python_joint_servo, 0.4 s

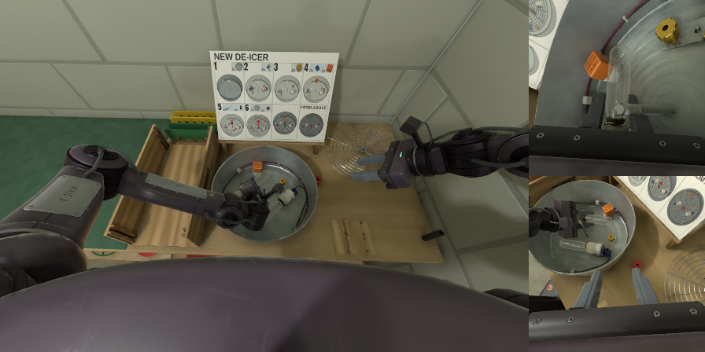R joints 108 97 -111 130 -52 13 -113, 411 -240 251, 32 56 -76, 87 -50 0, 43. L joints 63 26 -121 104 8 -80 -130, 469 49 43, 79 8 -61, -50 -50 -71, 31. Torso joints 851. Base. Camera 122 0 686, 51 2 -86, 3 -100 0
right.servo_j([1.882, 1.685, -1.940, 2.270, -0.908, 0.231, -1.974])
right.gripper.move(0.043)
left.servo_j([1.103, 0.454, -2.107, 1.817, 0.144, -1.401, -2.273])
left.gripper.move(0.031)
torso.move(0.851)
base.move(0.000, 0.000, 0.000)

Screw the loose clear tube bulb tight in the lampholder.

right.servo_j([1.882, 1.685, -1.940, 2.266, -0.909, 0.235, -1.976])
left.servo_j([0.833, 0.662, -1.601, 1.883, -0.293, -1.120, -2.146])
left.gripper.move(0.028)
